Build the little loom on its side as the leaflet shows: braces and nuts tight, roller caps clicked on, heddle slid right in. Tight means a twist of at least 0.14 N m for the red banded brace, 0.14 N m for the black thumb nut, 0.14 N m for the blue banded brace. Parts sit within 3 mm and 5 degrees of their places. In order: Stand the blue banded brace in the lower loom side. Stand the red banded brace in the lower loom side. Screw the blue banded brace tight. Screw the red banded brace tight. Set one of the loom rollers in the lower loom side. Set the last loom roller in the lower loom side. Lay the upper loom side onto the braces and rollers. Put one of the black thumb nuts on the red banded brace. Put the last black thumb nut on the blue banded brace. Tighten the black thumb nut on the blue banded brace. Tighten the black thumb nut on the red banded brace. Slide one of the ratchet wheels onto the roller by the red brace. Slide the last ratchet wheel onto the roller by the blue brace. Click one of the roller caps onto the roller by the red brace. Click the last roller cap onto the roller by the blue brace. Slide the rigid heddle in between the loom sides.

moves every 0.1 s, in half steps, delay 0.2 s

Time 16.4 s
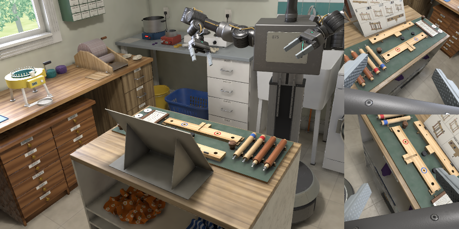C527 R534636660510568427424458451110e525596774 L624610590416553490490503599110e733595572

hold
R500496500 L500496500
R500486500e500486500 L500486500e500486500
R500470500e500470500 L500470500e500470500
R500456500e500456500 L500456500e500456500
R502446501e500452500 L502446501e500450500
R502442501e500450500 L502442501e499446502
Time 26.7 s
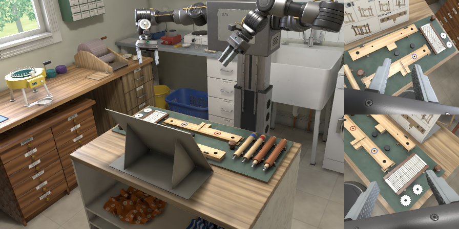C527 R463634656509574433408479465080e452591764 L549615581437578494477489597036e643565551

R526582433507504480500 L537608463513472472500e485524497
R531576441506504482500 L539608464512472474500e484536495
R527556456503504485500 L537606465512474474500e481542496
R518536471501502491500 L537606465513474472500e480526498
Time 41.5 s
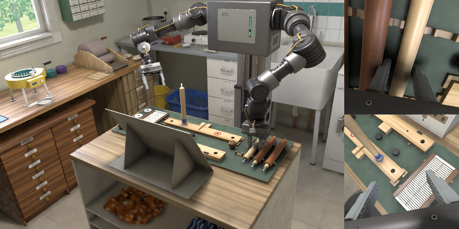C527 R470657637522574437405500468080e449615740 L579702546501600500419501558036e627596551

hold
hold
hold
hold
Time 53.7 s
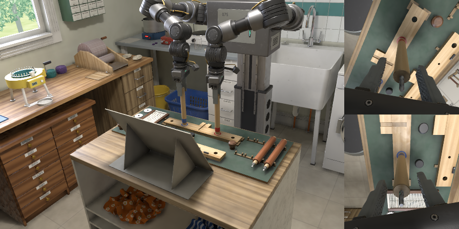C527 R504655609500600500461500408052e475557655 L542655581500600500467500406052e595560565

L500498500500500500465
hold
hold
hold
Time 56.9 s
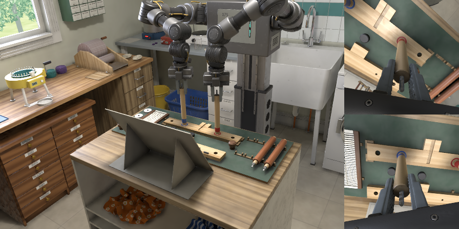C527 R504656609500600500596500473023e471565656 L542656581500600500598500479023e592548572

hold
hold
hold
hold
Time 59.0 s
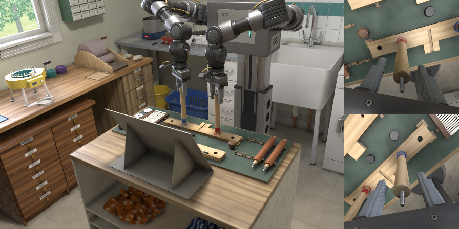C527 R504655609500600501451500587052e478553654 L542656581500600500448500586052e596561564

R502500501500378500500 L500500500500380500500
R502500501500378500500e494504501 L500500500500380500500e500506500
R500500500500378500500 L502500501500378500500e500498500
R500500500500378500500e490508503 L500500500500380500500e498494503
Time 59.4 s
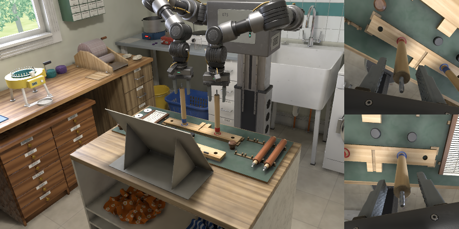C527 R504656609500600500403500523052e480550654 L542656581500600500402500520052e596563564

R500500500500378500500 L499500502500382500500
R500500503500378500500e494506501 L502500501500380500500e499498502
R499500502500378500500 L502500501500378500500
R500500500500378500500e499502502 L500498500500378500500e498492503
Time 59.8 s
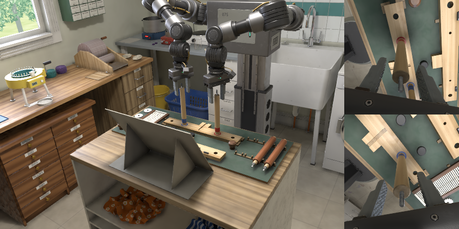C527 R504656609500600500417500444052e479551654 L542656581500600500418500443052e596563563

R500500500500378500500 L500500500500378500500e499498502
R501500498501378498500e506494499 L500498500500380500500
R500498500500386500500 L500500500500388500500
R500500500500424500500 L502502501500424500500
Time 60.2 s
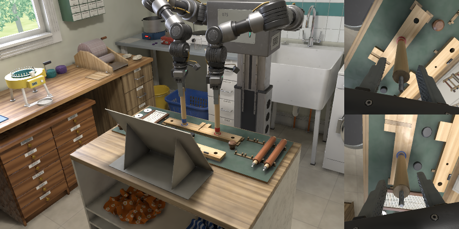C527 R504656609500600500486500401052e480550654 L542656581500600500487500401052e596563564

R500498500500468500500 L500500500
hold
R499500502500500500460 L500500500500500500460
R499500502500500500460 L500500500500500500460
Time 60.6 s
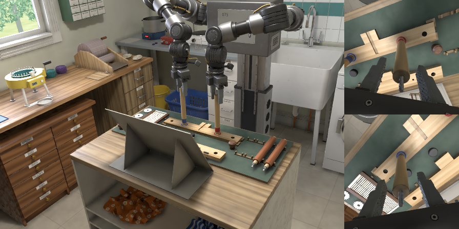C527 R504656609500600500539500408052e481548654 L542656581500600500539499408052e596565563

R500500500500500500460 L500500500500500500460
R500500500500500500466 L500500500500500500462
hold
R502500501
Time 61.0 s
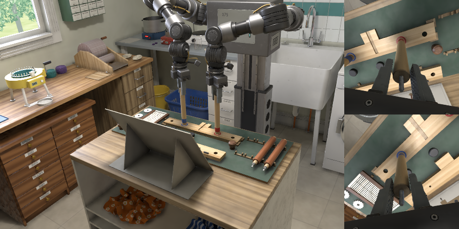C527 R504656609500600500539500408023e481548654 L542656581500600500540500408023e596565563

R502500501500508500500 L500500500500508500500
R500500500500546500500 L500500500500546500500e500486503
R500500500500590500500 L500500500500590500500
R500500500500616500500 L500500500500616500500
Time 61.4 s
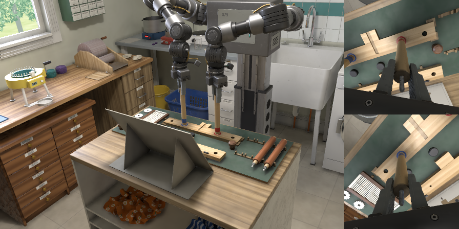C527 R504656609500600500536500407023e481548654 L542656581500600500536500407022e596565563

R500500500500622500500 L500500500500620500500e496476509
R501500498500622500500 L501500498500622500500
R501500498500620500500 L501500498500622500500
R501500498500620500500e488520503 L501500498498622499500e492476511
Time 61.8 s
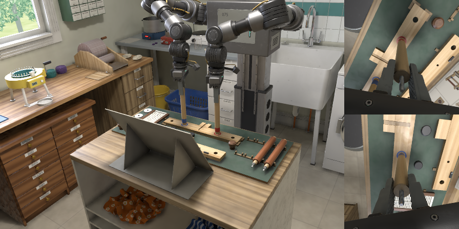C527 R504656609500600500461500408023e478553655 L542656581500600500462500407022e596561564

R501500498500622500500 L500500500498622499500
R500500500499622502500 L501500498500622500500
R500500500499622502500 L501500498500622500500e492474514
R500500500500624500500 L500500500498622499500
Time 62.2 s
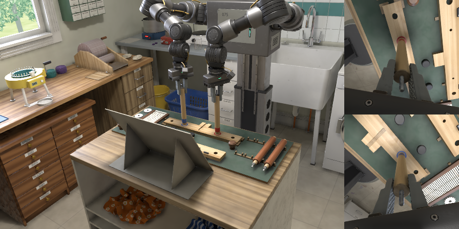C527 R504656609500600501406500465023e475557655 L542656581500600500406500465022e595557566

R500500500499622502500 L500500500498622499500
R500500500499622502500e492520501 L500500500497622500500
R500500500500622500500e497504500 L501500498500622500500e497490508
R500500500500622500500e503496500 L501500498500622500500
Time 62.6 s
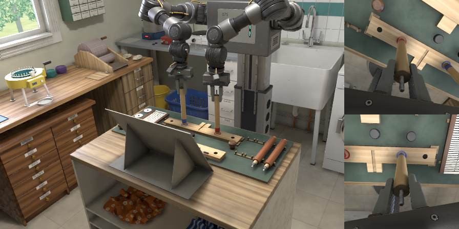C527 R504656609500600500411500545023e473562655 L542656581500600500411500545022e593553569

R500500500500622500500 L500500500500624500500e499500502
R500500500499622502500e501502498 L500500500499622502500
R500500500500622500500e501500498 L498500499499622502500e500500500
R500500500500622500500 L498500499500620500500e500504497
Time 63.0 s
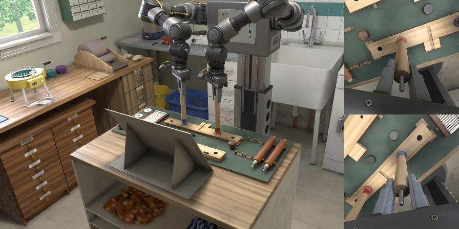C527 R504656609500600500473500596023e472563656 L542656581500600500473500596022e592550570

R500500500500622500500e500498500 L498500499500622500500
R500500500500622500500e501498498 L500500500500622500500e501502498
R500500500500622500500e500500500 L500500500499624502500
R499500502500620500500e501498498 L500500500500620500500e502504497
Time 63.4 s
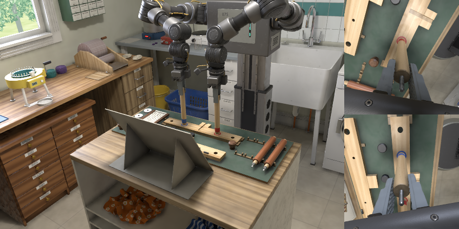C527 R504656609500600500552500585023e472563656 L542656581501600500552499585022e592550570

R500500500500622500500 L500500500500620500500
R500500500500620500500e497510500 L500500500500620500500
R502500501500614500500e500502500 L500500500500614500500
R502500501500576500500e506490499 L500500500500576500500e498492506
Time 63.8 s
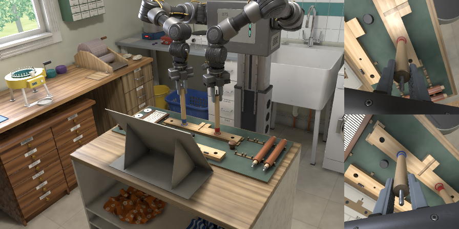C527 R504656609500600500598500519023e472563656 L542656581500600500598500520022e592550570

R500500500500534500500 L500500500500534500500
hold
hold
hold
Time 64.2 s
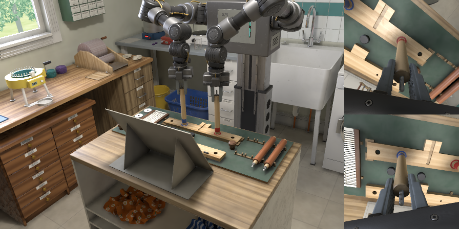C527 R504656609500600500597500476023e472563656 L542656581500600500597500476022e591548572

R500500500500500500529 L500500500500500500530
hold
hold
hold
hold
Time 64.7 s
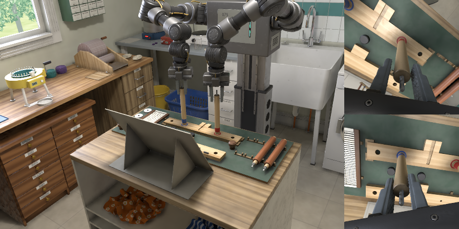C527 R504656609500600500597500476023e472563656 L542656581500600500597500476041e591548572

hold
R502500501500476500500 L502500501500476500500
R502500501500432500500 L500500500500432500500
R500500500500396500500e508478499 L500500500500396500500
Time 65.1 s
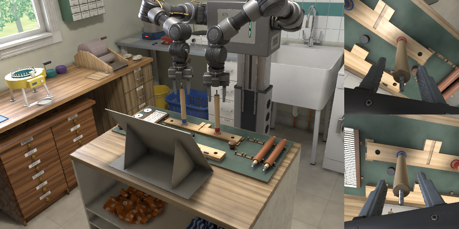C527 R504656609500600500597500476052e472563656 L542656581500600500597500476052e591548572

R500500500500380500500 L500500500500380500500
R500500500500378500500 L502500501500378500500
R502500501500378500500e514474498 L500500500500378500500
R500498500500380500500 L500500500500380500500
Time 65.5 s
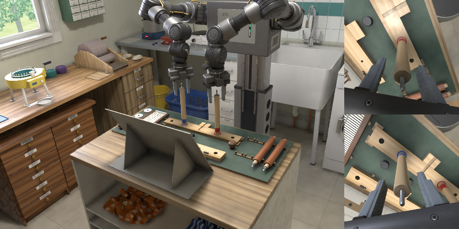C527 R504656609500600500594500534052e474560655 L542656581500600500594500534052e593552569

R500498500500378500500 L500500500499378502500
R500498500500378500500 L500500500500378500500e504518491
R500500500500378500500 L500500500500378500500
R500500500500378500500e518474496 L500500500500378500500
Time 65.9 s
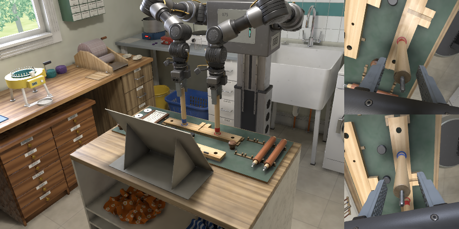C527 R504656609500600500539500592052e476555655 L542656581500600500539500592052e595557566

R500500500500378500500 L502500501500380500500
R500498500500378500500e506492499 L500498500500378500500
R502498501500378500500e499500502 L500500500500378500500
R502500501500378500500e494506501 L500500500498378499500e499504502
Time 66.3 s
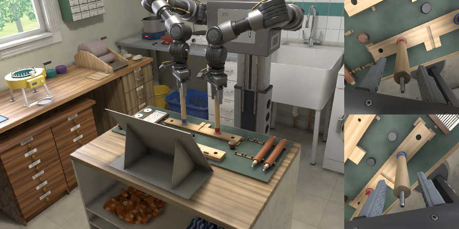C527 R504656609500600500459500591052e479551654 L542656581500600500459500591052e596561564

R499500502500378500500 L499500502498378499500e496500502
R499500502500378500500e497502500 L499498502500378500500e499500502
R500500500500378500500 L502500501500380500500e499496502
R503500500500380500500e496504502 L503500500500380500500
